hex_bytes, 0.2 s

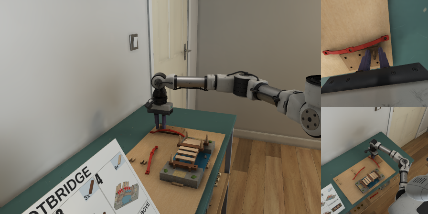R -12 493 1060, 0 100 0, -92 0 39, 22. Base. Camera 529, -1 35 94, 100 3 0

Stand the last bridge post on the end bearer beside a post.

800800800800800800F09800800800
